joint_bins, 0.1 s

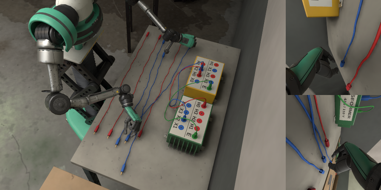R joints 22 45 -60 104 -18 -95 43, 410 -333 43, -8 -80 -60, 100 -10 0, 9, tips 15 29 124, 15 64 125, 6 43 74, -10 40 66, -21 39 60. L joints 28 48 -52 85 -13 -60 29, 537 420 43, 14 78 -61, -98 18 1, 10, tips 15 -29 124, 15 -64 125, 7 -43 74, -10 -40 66, -21 -39 60. Torso joints 351. Base. Camera 667 -858 1209, -19 54 -82, 94 35 1

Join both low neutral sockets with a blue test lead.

128 128 128 128 128 128 128 25 128 128 128 128 128 128 128 128 128 128 128 128 128 128 128 128 128 128 128 128 128 128 26 128 128 128 128 128 128 128 128 128 128 128 128 128 128 128 128 128 128 128
